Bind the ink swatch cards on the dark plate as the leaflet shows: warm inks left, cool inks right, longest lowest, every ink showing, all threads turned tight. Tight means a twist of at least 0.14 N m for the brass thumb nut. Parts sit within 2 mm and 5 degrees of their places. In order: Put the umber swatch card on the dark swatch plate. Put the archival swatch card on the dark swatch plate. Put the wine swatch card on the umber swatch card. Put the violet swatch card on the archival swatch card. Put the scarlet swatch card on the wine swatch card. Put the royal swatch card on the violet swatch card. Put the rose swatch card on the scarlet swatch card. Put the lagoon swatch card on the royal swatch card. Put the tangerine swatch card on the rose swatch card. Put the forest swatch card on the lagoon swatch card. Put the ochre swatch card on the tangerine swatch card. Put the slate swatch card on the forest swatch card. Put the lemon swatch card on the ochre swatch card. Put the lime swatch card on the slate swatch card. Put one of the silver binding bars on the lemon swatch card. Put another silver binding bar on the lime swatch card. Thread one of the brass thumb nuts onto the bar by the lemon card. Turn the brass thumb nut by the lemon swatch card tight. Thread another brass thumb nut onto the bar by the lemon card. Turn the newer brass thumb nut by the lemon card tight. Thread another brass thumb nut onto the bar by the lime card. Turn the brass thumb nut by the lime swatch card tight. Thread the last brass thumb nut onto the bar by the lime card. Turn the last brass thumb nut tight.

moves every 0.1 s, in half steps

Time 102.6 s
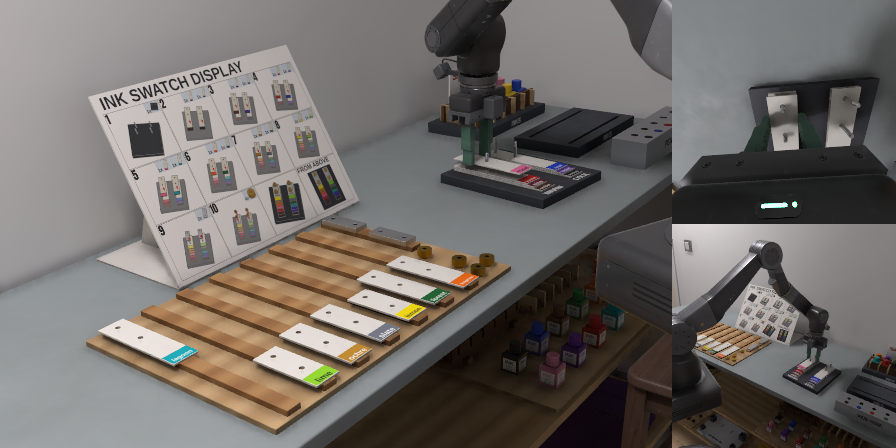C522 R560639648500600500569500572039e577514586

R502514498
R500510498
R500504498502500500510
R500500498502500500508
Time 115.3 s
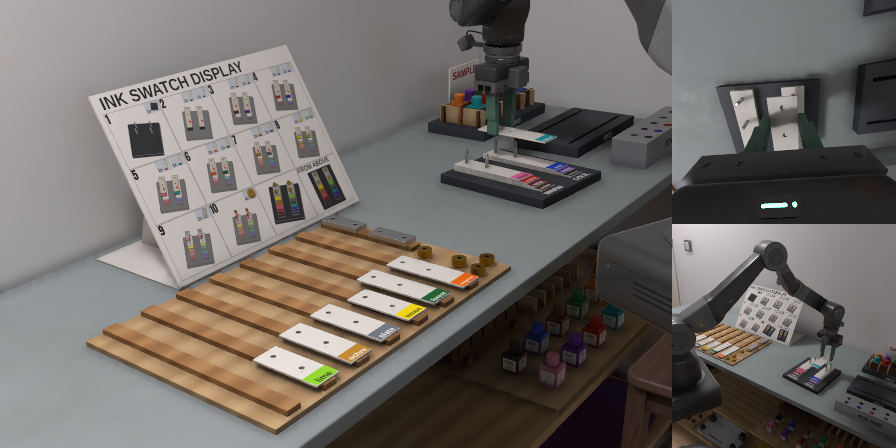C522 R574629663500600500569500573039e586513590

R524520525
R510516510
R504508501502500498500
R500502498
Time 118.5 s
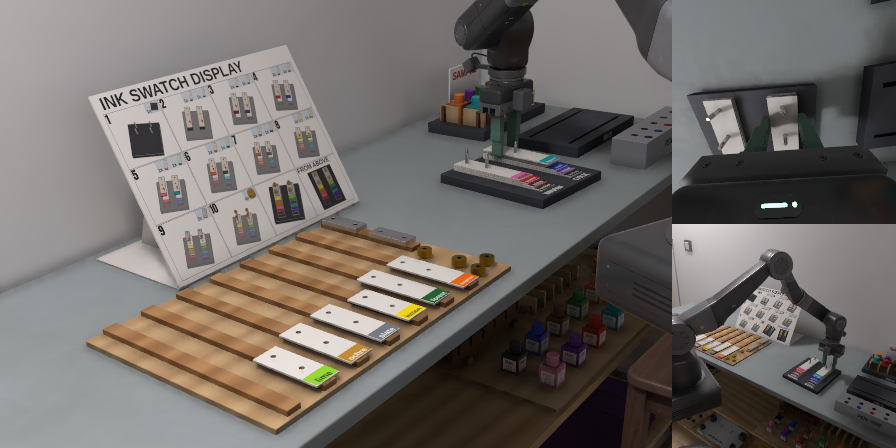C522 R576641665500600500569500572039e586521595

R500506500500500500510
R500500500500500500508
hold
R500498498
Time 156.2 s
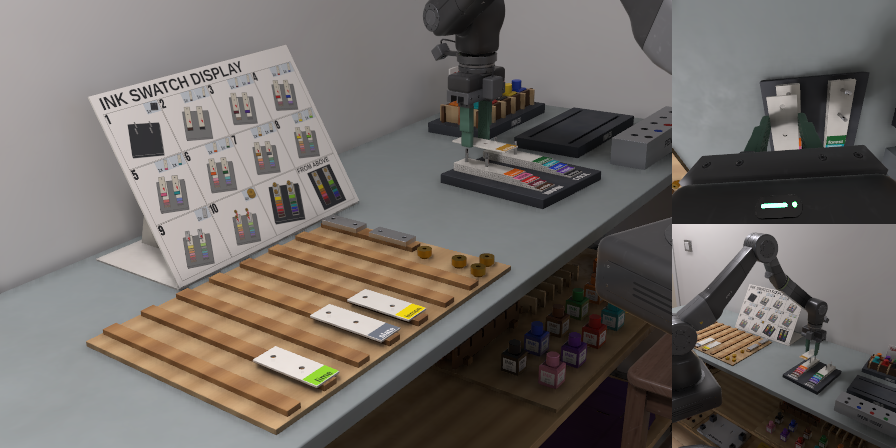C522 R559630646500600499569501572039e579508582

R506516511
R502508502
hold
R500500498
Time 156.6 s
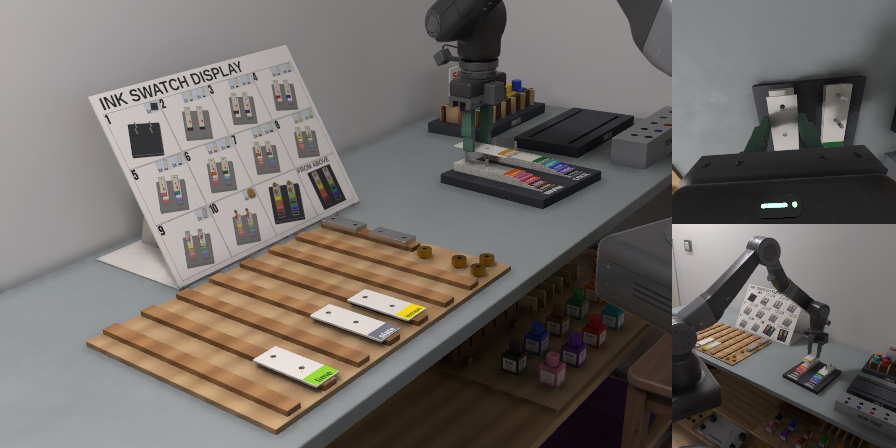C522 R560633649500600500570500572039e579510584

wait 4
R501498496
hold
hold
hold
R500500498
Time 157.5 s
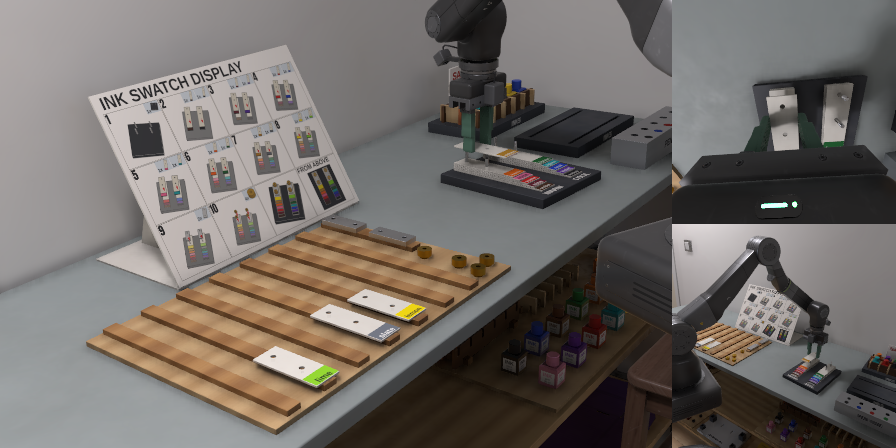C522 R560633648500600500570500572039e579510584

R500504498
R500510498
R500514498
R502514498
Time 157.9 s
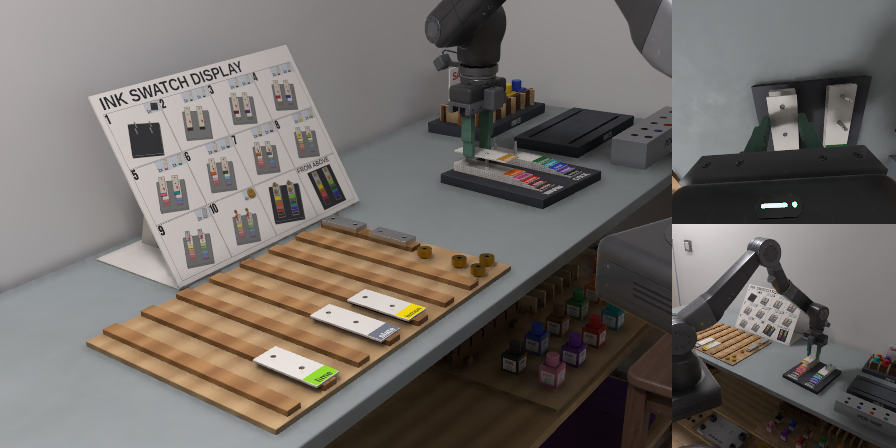C522 R560635648500600500570500572039e578511584

R502514498
R500508498
R498504498
R496502499
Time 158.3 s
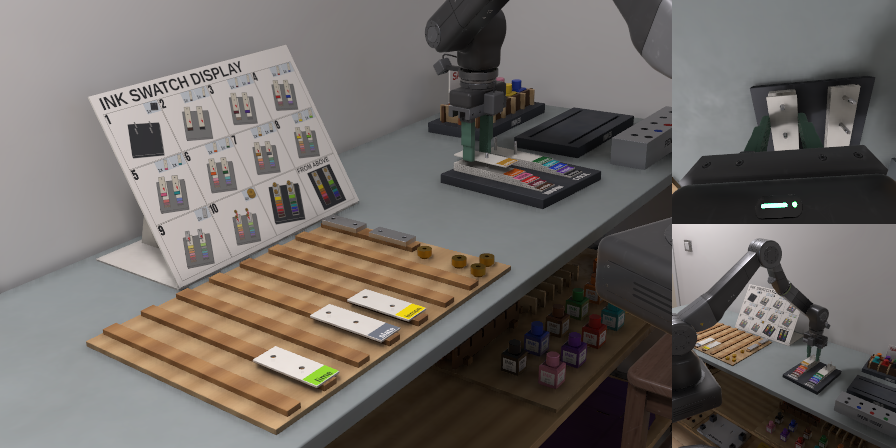C522 R560637648500600500570500572039e578512585

hold
R498502498
R498504498
hold
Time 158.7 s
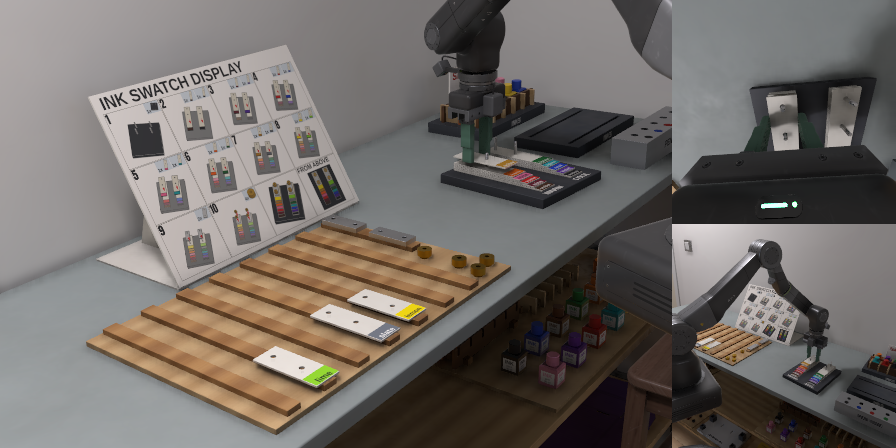C522 R560638648500600500570500572039e577513585

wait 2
R500502498
R502504498
R502508498
R500508498
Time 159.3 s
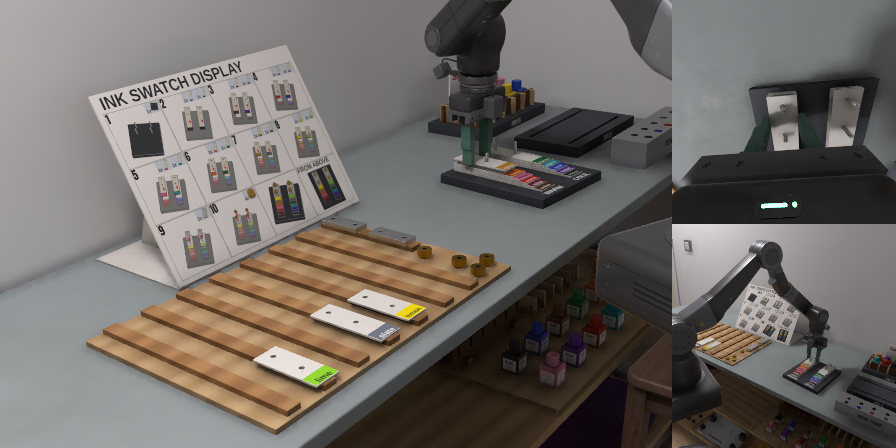C522 R560639648500600499570500572039e577514586

R500504498
R500502498502500500510
R500500498500500500508
R500498498500500500500
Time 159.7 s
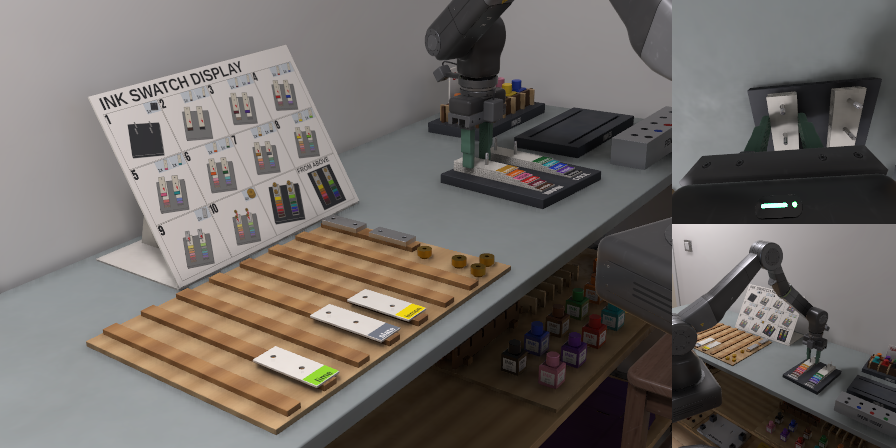C522 R560640648500600500570500572039e577514586

hold
hold
hold
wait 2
R500490498
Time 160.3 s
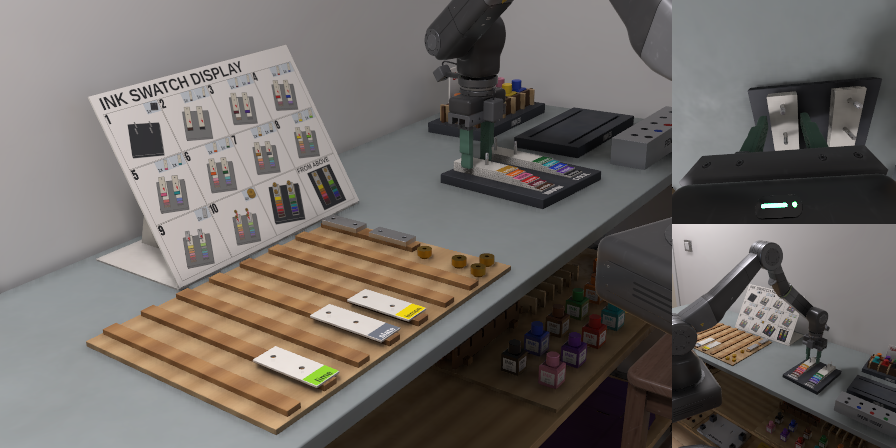C522 R560640648500600500570500572047e577514586

R500480498
R500460498
R499446494
R492450476
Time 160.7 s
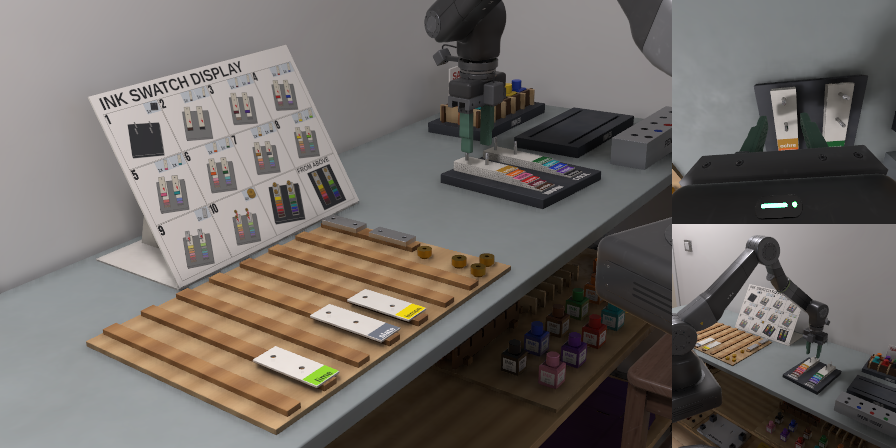C522 R560631647500600500570500572047e579510583

R482468456
R470484433
R463494416500498500500
R460498403
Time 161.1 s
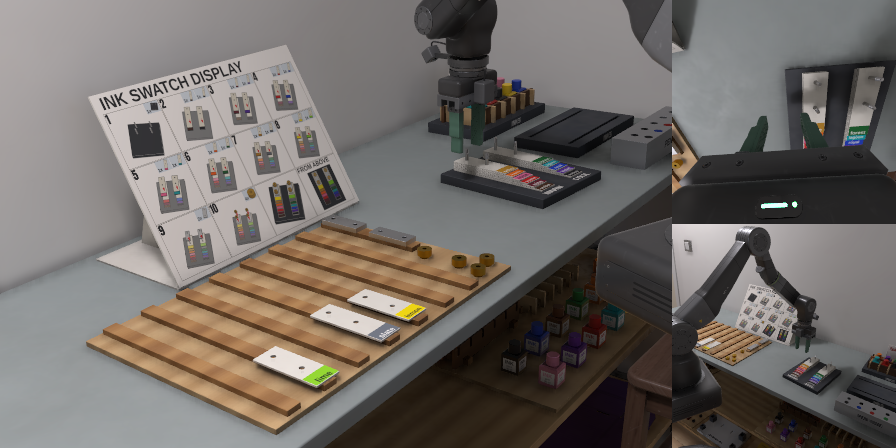C522 R553628632500600500569500572047e576502574

R458498398500498500500
R456498398
R456500398498498500500
R458500398
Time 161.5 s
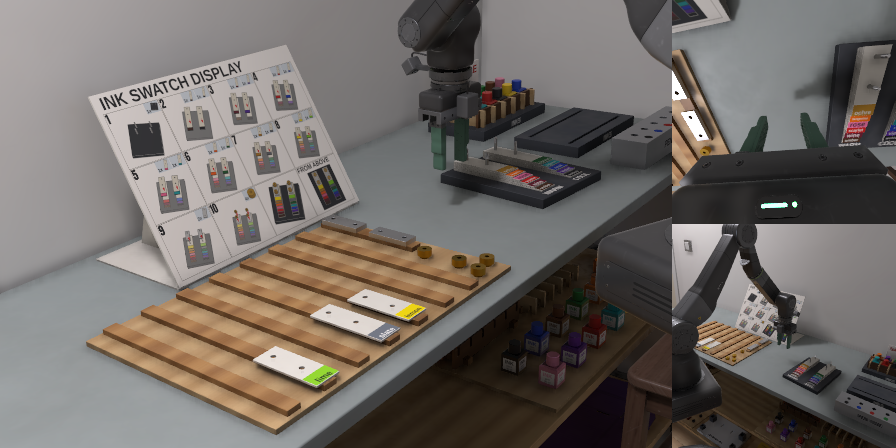C522 R543628610501600500568500573047e571497562

R458498398500498500500
R458498400500498502500
R458498398
R458498400500498500500
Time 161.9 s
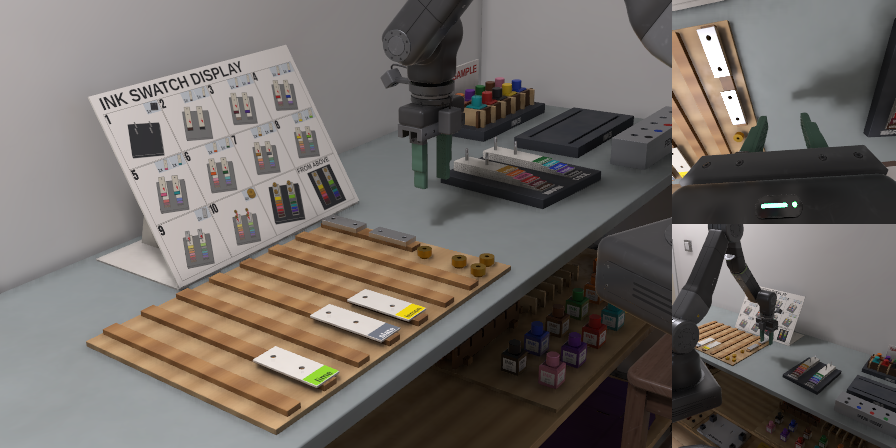C522 R535628591500600500567500574047e566493549

R456498398500498500500
R456500398498498502500
R458500400498498502500
R458498400
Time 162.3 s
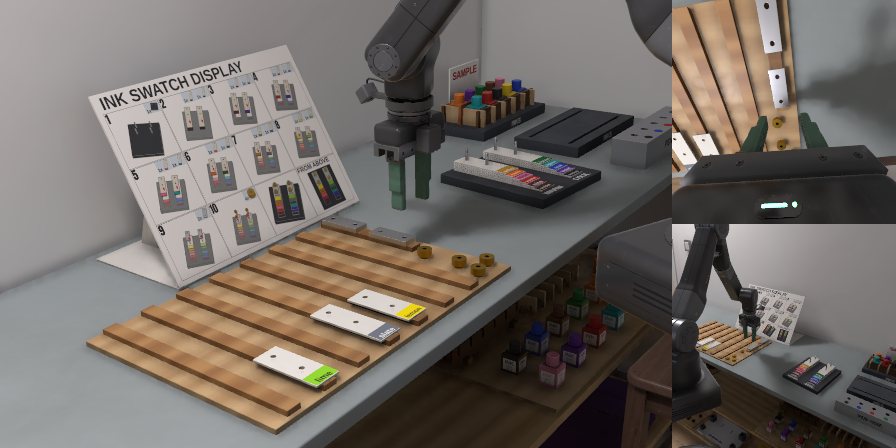C522 R524628567500600500566500575047e561491536

R458498398500498500500
R458498398500496500500
R458498400
R458498400498498502500
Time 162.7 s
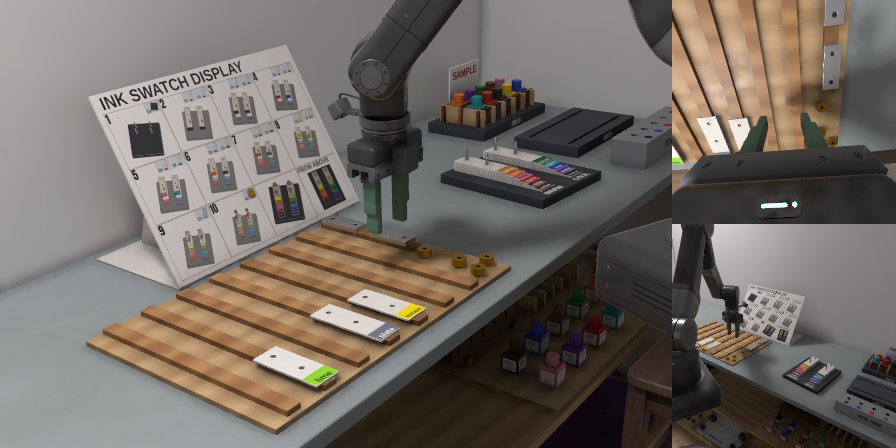C522 R514628545500600501565499576047e557491522

R458500400
R458500400
R458498400500498500500
R459500405
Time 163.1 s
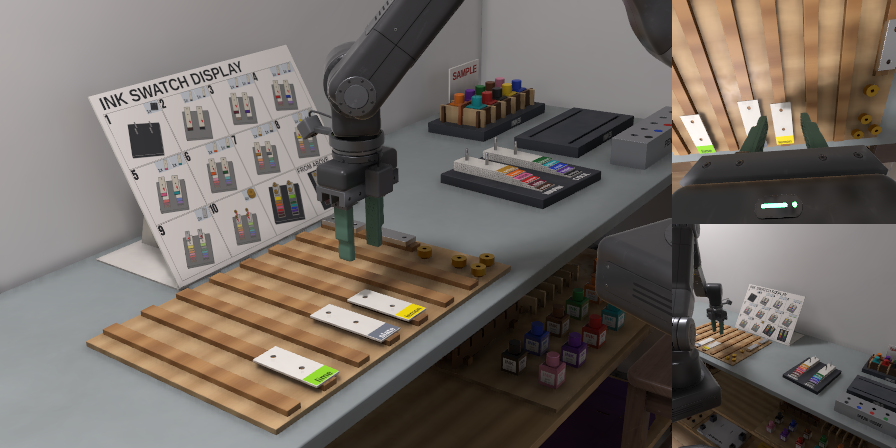C522 R505628526500600501564499577047e554492509

R464506412498498502500
R472520432498498502500
R481534452
R490546476
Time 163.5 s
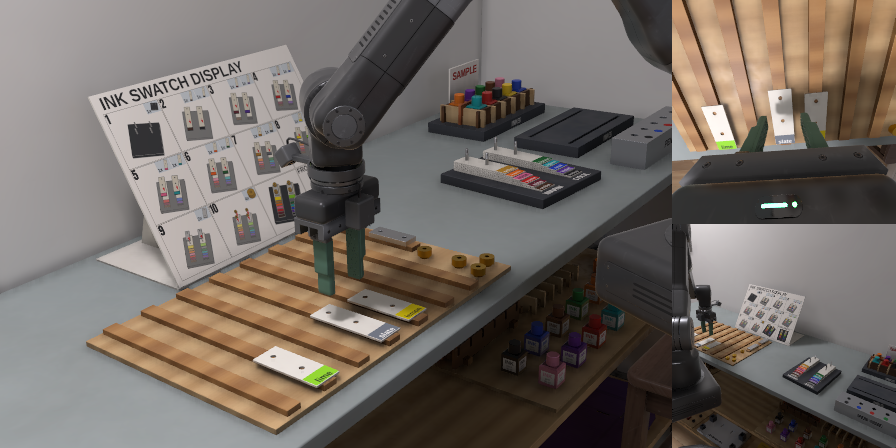C522 R498634510500600500563500578047e549497500

R496546491
R500534500
R502520500
hold
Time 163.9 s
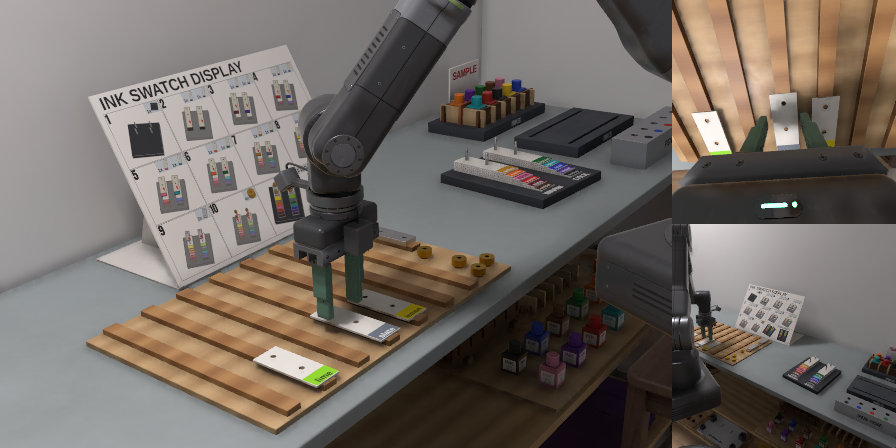C522 R498641509500600500563500578047e544502499

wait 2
R502500500
hold
R504500503
R504500503
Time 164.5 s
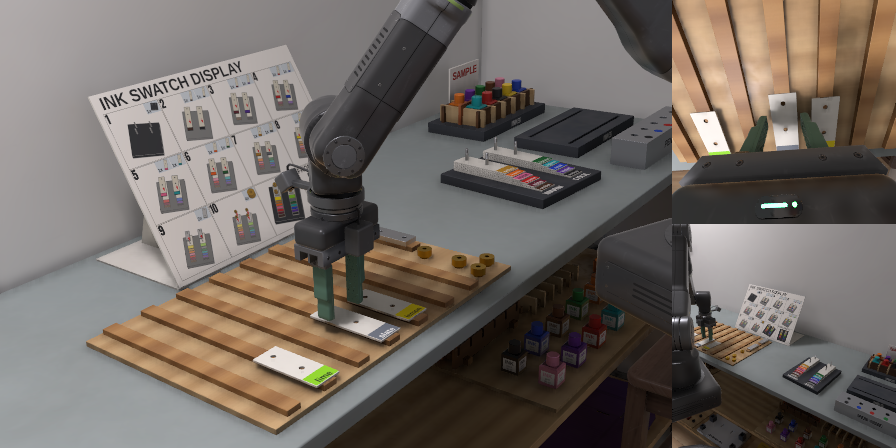C522 R498641510500600500563500578047e544502499

hold
hold
R502502500
R502506500
R502512500
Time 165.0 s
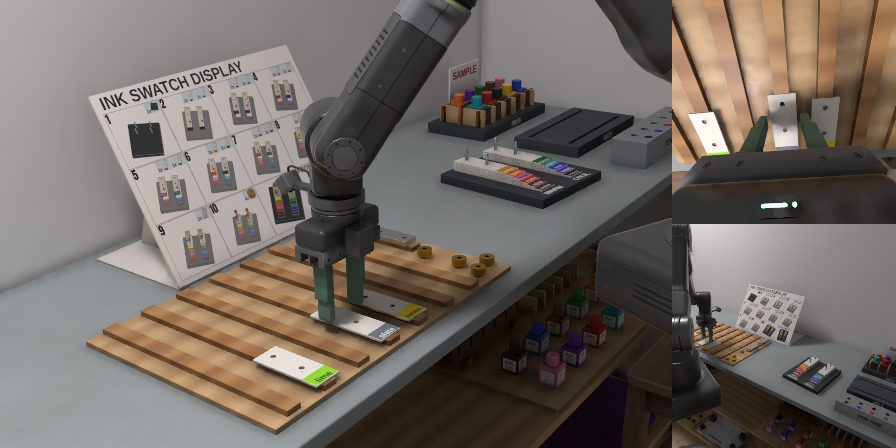C522 R498641510500600500563500578047e543502499

R502516500
R502514500
R502506500
R502502500
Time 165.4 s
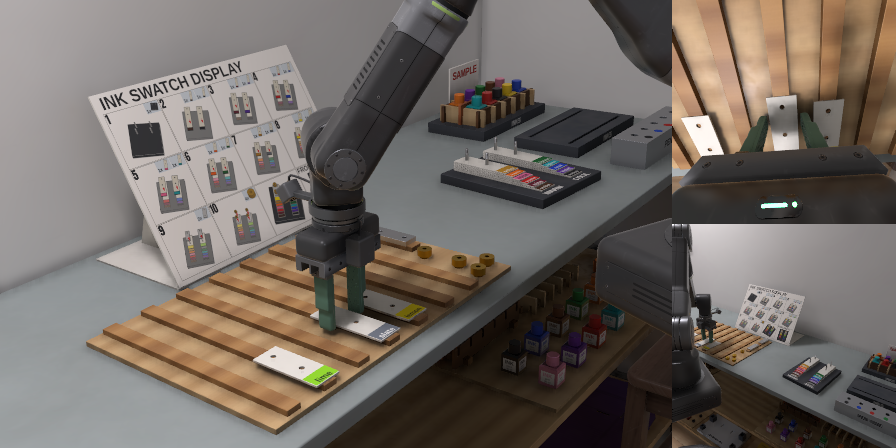C522 R499645510500600500563500578047e541504499

hold
R502500500500500500460
R502498500500500500460
R502498500500500500460
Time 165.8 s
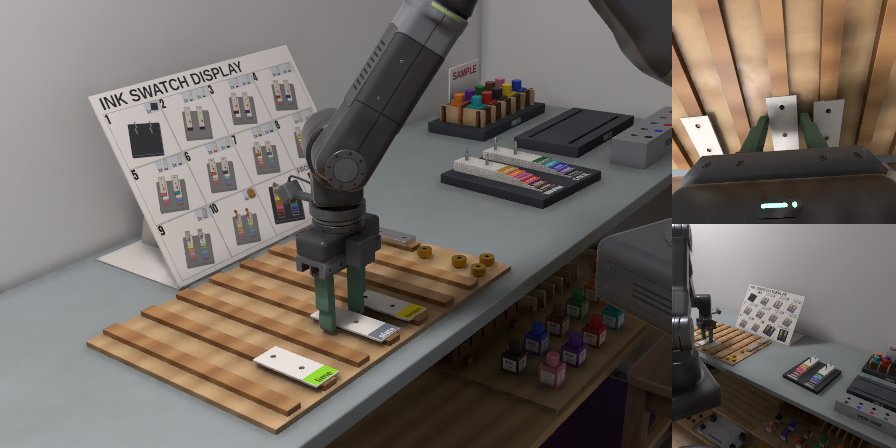C522 R499645510500600500563500578041e541504499

R502498500500500500460
hold
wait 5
R500490500
R502478502
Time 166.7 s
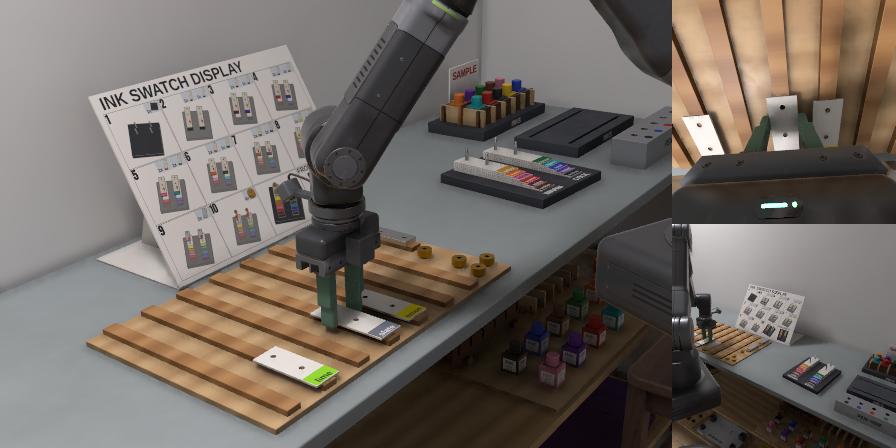C522 R499643510500600500563500578039e542504499

R503458505
R506442509
R515436527
R527444550
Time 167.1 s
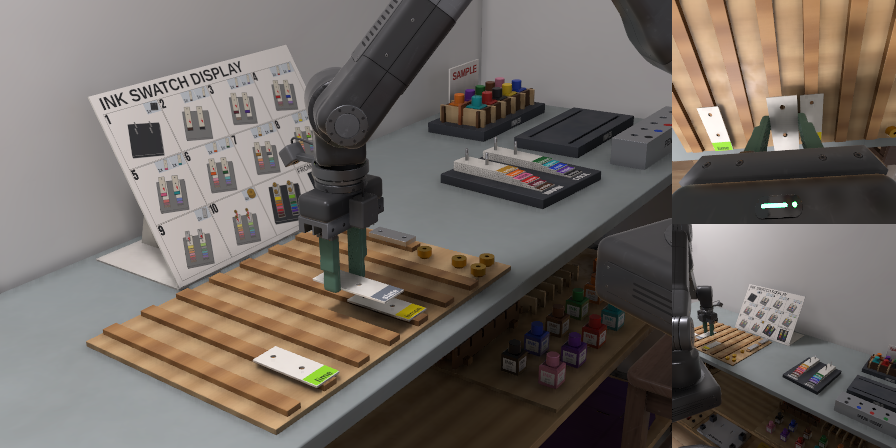C522 R501632514500600500563500578039e549496502

R537464574
R544484588500502500500
R549494597
R550498599
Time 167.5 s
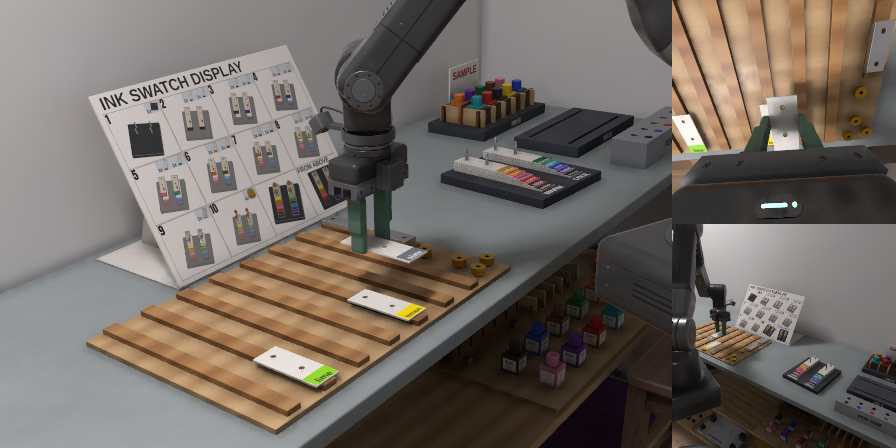C522 R510628533500600499564501577039e555491513

R550500599502502498500
R551500597
R549498597500502500500
R551498597500502500500
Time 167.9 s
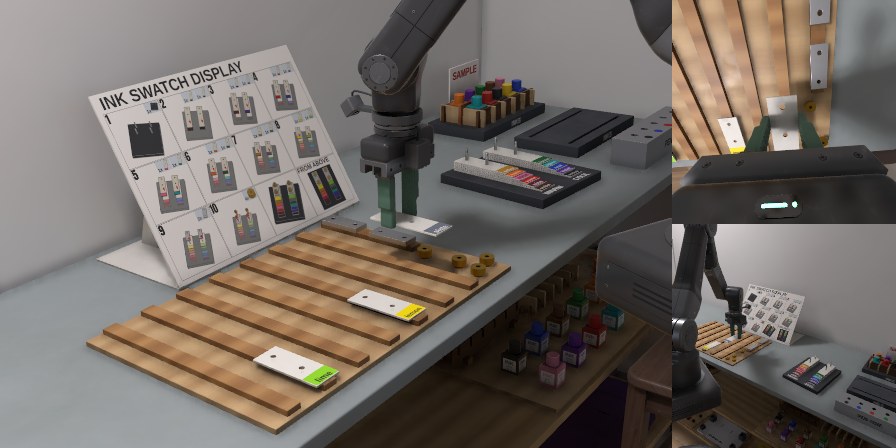C522 R519628552500600499565500576039e559490525

R550498599
R548498599502502500500
R548500599
R551500597
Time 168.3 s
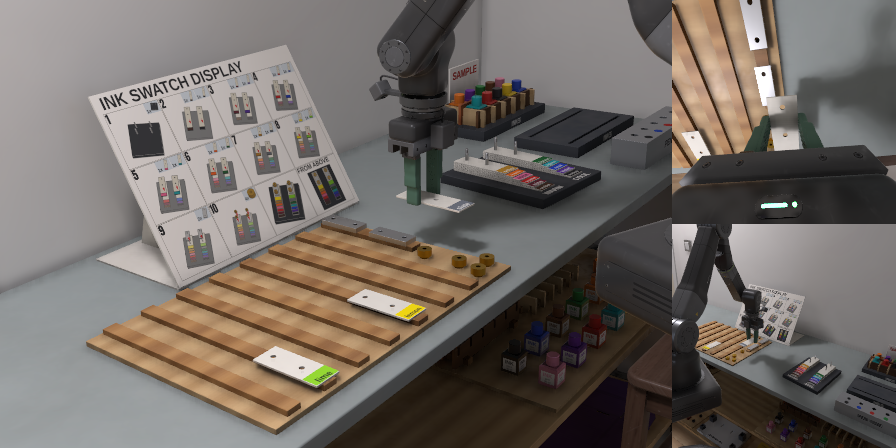C522 R531628576500600499566501575039e563490539

R551498597502502498500
R551498597
R551500597500502500500
R548500599500502500500
